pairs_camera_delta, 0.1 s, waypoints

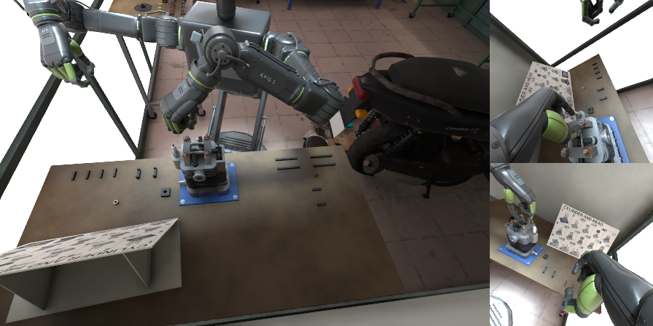R -415 -223 615, 22 52 83, 12 83 -55, 15, tips 17 26 107, 17 69 108, 7 43 74, -10 40 66, -21 39 59. L -157 -91 582, -4 56 82, 91 -32 26, 11, tips 15 -28 125, 15 -65 126, 7 -43 74, -10 -40 66, -22 -39 59. Base. Camera 1498, 3 -55 -83

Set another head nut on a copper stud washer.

R: position x=+1 y=+0 z=+0 rotation rx=+0.0 ry=-0.1 rz=+0.0 grip=+21 thumb thumb_x=+2 thumb_y=-19 thumb_z=+17 index index_x=-2 index_y=+22 index_z=+17 middle middle_x=+0 middle_y=+0 middle_z=-1 ring ring_x=+0 ring_y=+0 ring_z=+0 little little_x=-1 little_y=+0 little_z=+0 | L: position x=+0 y=+0 z=+1 grip=-1 thumb thumb_x=+0 thumb_y=+0 thumb_z=+0 index index_x=-1 index_y=-1 index_z=+0 middle middle_x=+0 middle_y=+0 middle_z=-1 ring ring_x=+0 ring_y=+0 ring_z=+0 little little_x=+0 little_y=+0 little_z=+0 | base forward=+0 left=+0 turn_left=+0.0
